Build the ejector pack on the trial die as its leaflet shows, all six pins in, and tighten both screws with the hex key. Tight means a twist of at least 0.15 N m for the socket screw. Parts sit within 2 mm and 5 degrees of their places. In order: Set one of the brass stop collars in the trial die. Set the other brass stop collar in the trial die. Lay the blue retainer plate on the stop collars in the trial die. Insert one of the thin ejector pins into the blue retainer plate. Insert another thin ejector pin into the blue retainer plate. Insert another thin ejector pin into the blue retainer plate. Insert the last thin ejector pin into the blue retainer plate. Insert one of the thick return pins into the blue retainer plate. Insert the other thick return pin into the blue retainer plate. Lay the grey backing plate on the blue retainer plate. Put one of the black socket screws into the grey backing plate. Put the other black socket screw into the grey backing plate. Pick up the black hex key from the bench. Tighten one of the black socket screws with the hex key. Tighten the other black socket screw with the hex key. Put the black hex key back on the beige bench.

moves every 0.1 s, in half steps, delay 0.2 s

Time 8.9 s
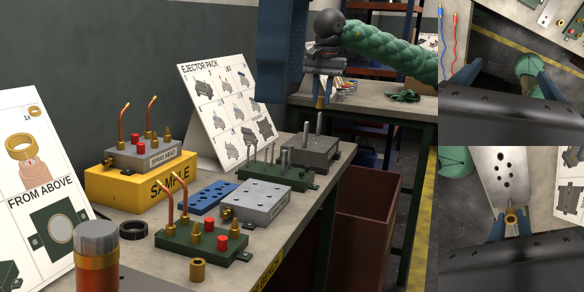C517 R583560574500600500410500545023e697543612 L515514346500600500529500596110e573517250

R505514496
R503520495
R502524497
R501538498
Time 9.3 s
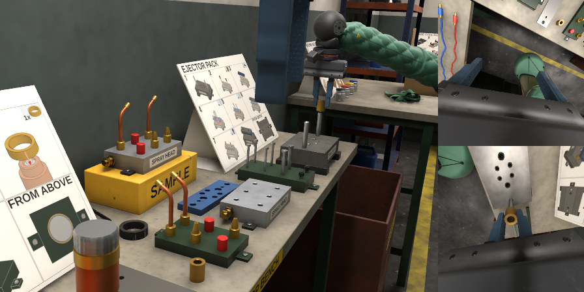C517 R583562574500600500411500545023e698544612 L515514346500600500529500596110e573517250

R503552499
R503560499
R503554499
R501540498
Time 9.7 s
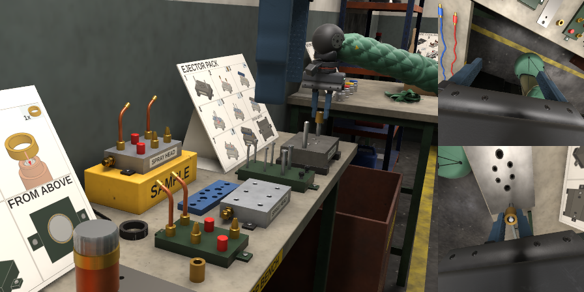C517 R583572574500600500411500545023e699547612 L515514346500600500529500596110e573517250

R501524498502500501517
R501510498
hold
hold
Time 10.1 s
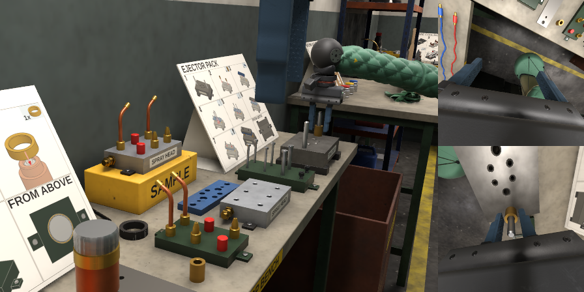C517 R583580574500600501411500545039e701550612 L515514346500600500529500596110e573517250

R503492499
R503474499
R501450498
R501434498
R500430496
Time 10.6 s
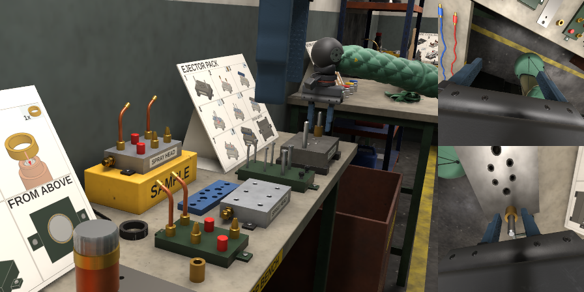C517 R583578574500600501411500545040e700550612 L515514346500600500529500596110e573517250

R495436485
R487448470500500500508e468452503
R473472443e455436502
R459494419e442424501
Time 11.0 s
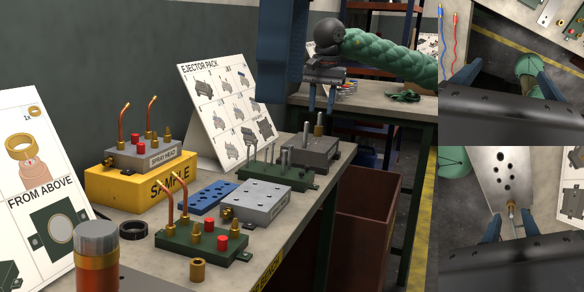C517 R583565572500600501411499545040e697545612 L515514346500600500529500596110e573517250

R451508405
R451510400
R451510400
R451510400e407424485
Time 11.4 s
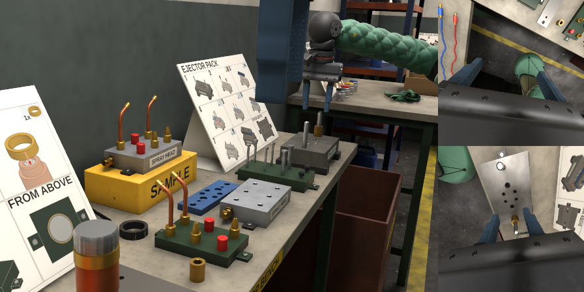C517 R575563557500600501410500545048e686531612 L515514346500600500529500596110e573517250

R450510399e401422480
R450510399e397428475
R451512400497500501500e393434468
R449510401e389440464
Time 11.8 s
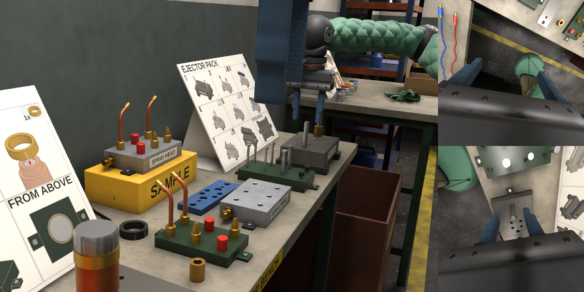C517 R564565536500600501411500545048e667515608 L515514346500600500529500596110e573517250

R449510401e388444458
R450510399e386450453
R451512400e385454447
R450510402e385462443
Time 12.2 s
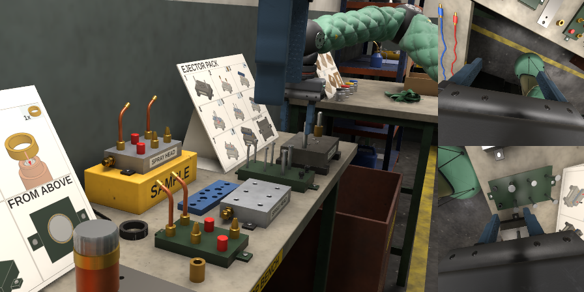C517 R554568515500600501411500545048e645501600 L515515345500600500529500596110e573517250

R450510399e386466437
R449510401e389470431
R450510402e392476431
R450510402e394482427
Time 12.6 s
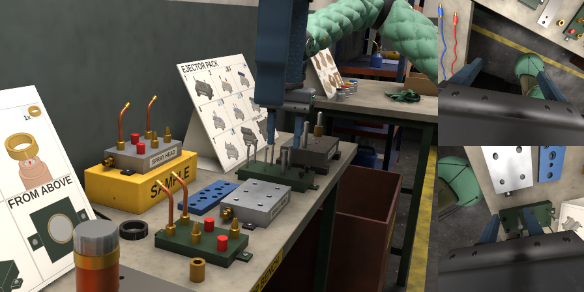C517 R543570493500600501411500545048e623492588 L515515345500600500529500596110e573517250

R451512400e397486422
R450510402e401492420
R449508404e406496418
R450510402499502502500e408500415
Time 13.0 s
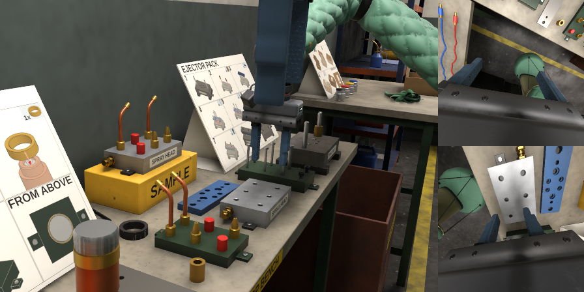C517 R532573472501600501411500545048e602486572 L515515345500600500529500596110e573517250

R452510403e414504413
R450510402e416508410
R450510402e420512407
R451508405e424514408
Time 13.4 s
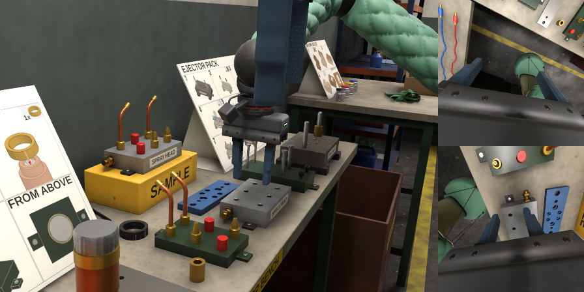C517 R522576451500600501411500546048e585484554 L515515345500600500529500596110e573517250

R451510405e427518407
R450510402e432522403
R450510402e435526400
R453508406e441528406
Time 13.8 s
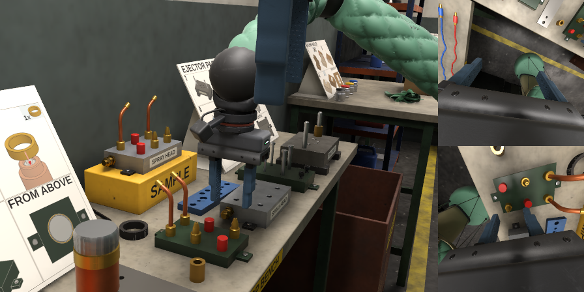C517 R511578430500600501411500546048e570485535 L515514345500600500529500596110e573516250

R463504428e454524423
R475504451
R490500478
hold
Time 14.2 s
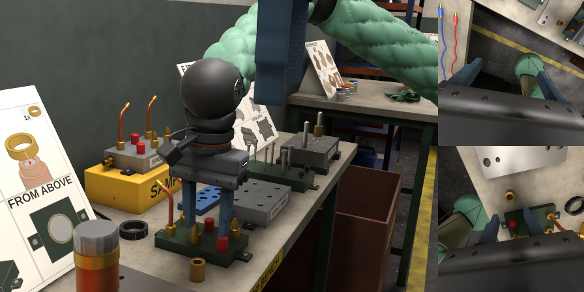C517 R501581410500600501411500545048e560489516 L515515345500600500529500596110e573516250

hold
hold
hold
hold
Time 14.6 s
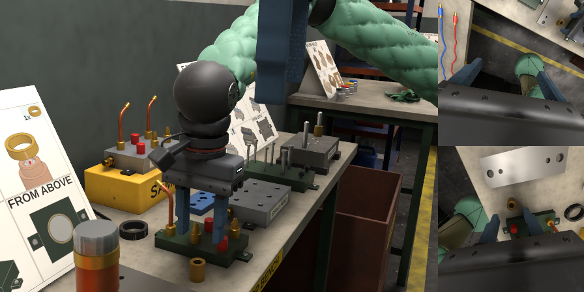C517 R500581407500600500411500545048e559489514 L515514346500600500529500596110e573516250

hold
R502498504
hold
hold
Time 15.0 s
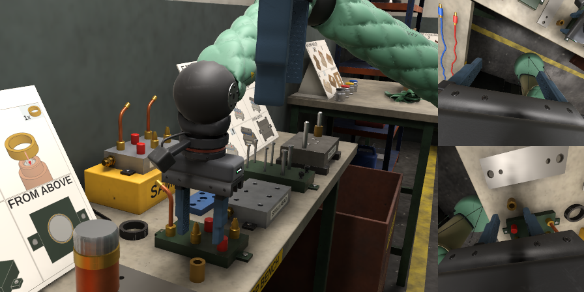C517 R500581407500600500411500545048e559489514 L515515345500600500529500596110e573516250

hold
R500516500
R500536500
R500548500
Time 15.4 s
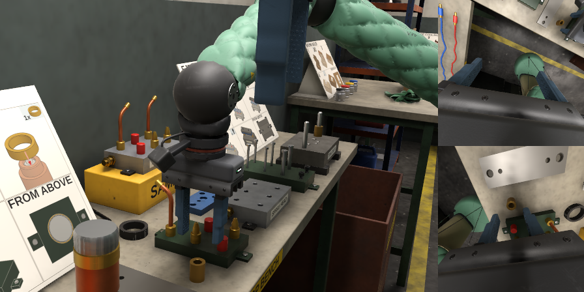C517 R499581407500600500411500545048e559489514 L515514345500600500529500596110e573516250

R500546500
R502542501
R504532500
R503514502
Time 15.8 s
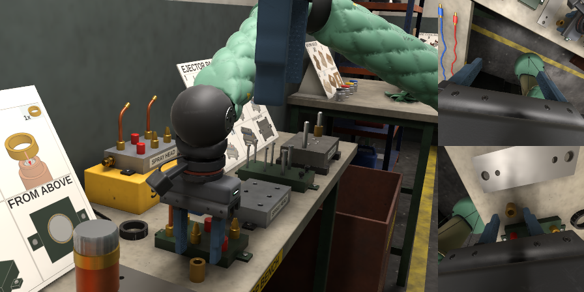C517 R499591407500600500411500546048e556494513 L515515345500600500529500596110e573516250

R503502502
hold
R502498501500500500460
R502498501500500500460
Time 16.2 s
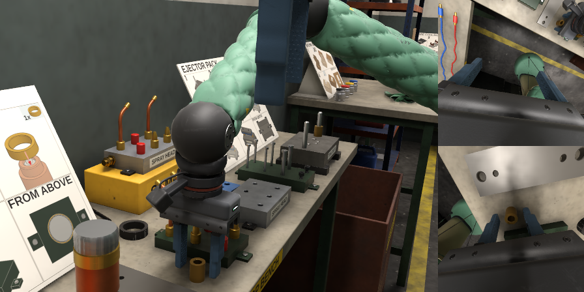C517 R499595407500600500411500545048e555496513 L515514345500600500529500596110e573516250

R502498501500500500460
R503496502500500500460
R503496502500500500478
hold
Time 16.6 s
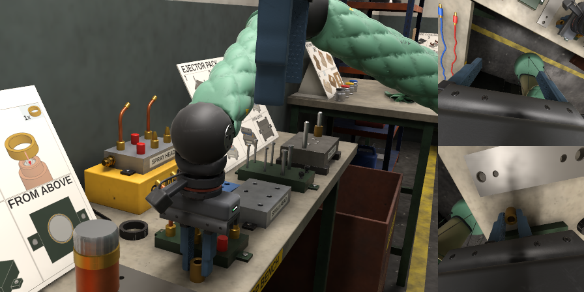C517 R499596407500600500411500545022e555497512 L515515345500600500529500596110e573516250

R502482501
R502458501e504490493
R504428505e513476498
R507402508e520466505
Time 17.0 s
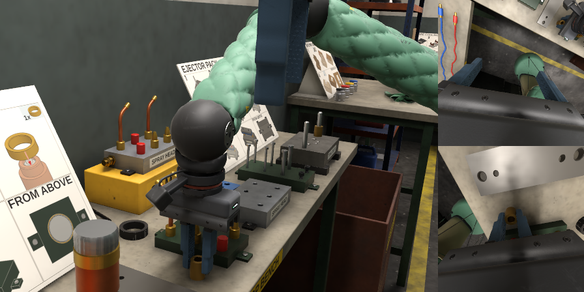C517 R499594407500600501411500545022e555496513 L515515345500600500529500596110e573516250

R515394522e525464517
R524398539e532466532
R533416558e537472552
R543438578e543480566
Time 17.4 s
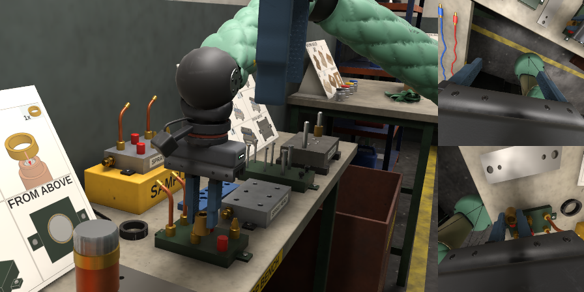C517 R501574410500600500411500546022e561487516 L515514345500600500529500596110e573516250

R549458591e547486578
R552476597e550494582
R555486601e550502585
R555494601e552508586
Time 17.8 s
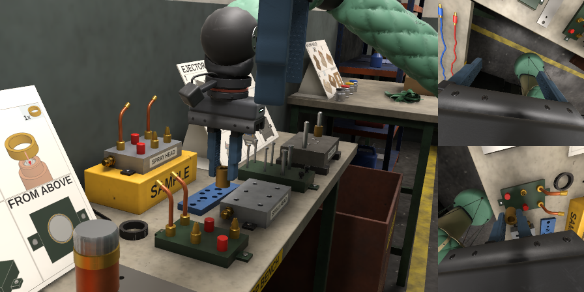C517 R509563427500600500411500545022e572481531 L515514346500600500529500596110e573516250

R554496598e554510582
R556496599e560512581
R554494598e562514577
R555494601e565518579
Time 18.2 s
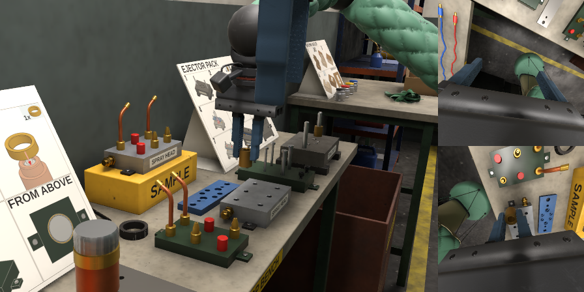C517 R520562448500600500411500545022e585480551 L515514345500600500529500596110e573517250

R554494598e567520576
R555494601e573524574
R553494600e576528572
R554494598e578532568
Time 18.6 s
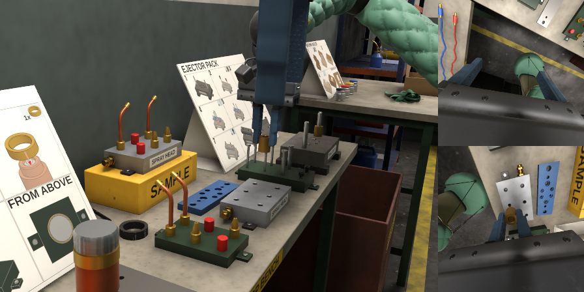C517 R531561470500600500411500545022e601483569 L515514346500600500529500596110e573517250

R554496598e580534565
R553494600e584538562
R553494600e586542559
R554494598e588546556
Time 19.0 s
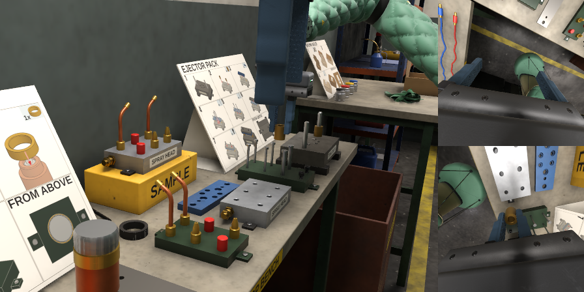C517 R542560491500600500411500545022e621489585 L515514345500600500529500596110e573517250

R555494601e592550553
R554496598e590552548
R555494601e593556542
R553494600e589562538
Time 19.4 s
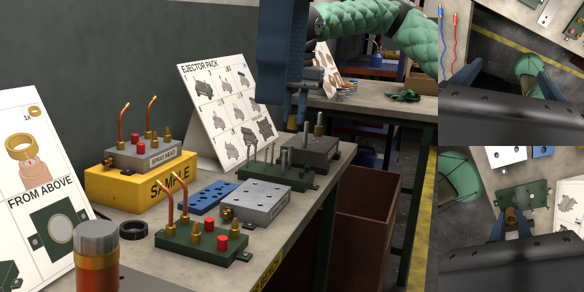C517 R553560512500600500411500545022e641499598 L515514345500600500529500596110e573517250

R553496600e588562532
R552494597e586562527
R546496584e571558520
R534500561e546544513
